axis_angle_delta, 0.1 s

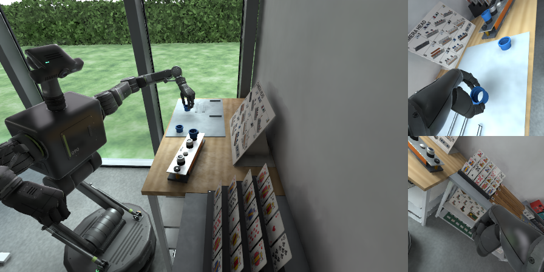R 342 -306 167, 0 0 -100, 94 33 0, 0, tips 21 44 80, 17 48 125, 6 43 74, -10 40 66, -22 39 59. L 306 634 66, 0 0 -100, -87 49 0, 38, tips 15 -19 124, 24 -73 125, 7 -73 125, -10 -40 62, -21 -40 56. Base. Camera 837 -506 654, -29 78 -55, 94 33 -3

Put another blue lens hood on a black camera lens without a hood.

right position: 0.0 0.0 0.0; thumb: 0.0 0.0 0.0; index: 0.0 0.0 0.0; middle: 0.0 0.0 0.0; ring: 0.0 0.0 0.0; little: 0.0 0.0 0.0
left position: -0.1 0.1 2.0; rotation: -0.21 0.95 0.23 0.2; gripper: 2.4; thumb: 0.2 -2.1 -0.5; index: -0.2 1.2 -0.3; middle: -0.1 1.1 -0.3; ring: 0.0 0.0 -0.3; little: 0.0 0.0 -0.1
base: 0.0 0.0 0.0
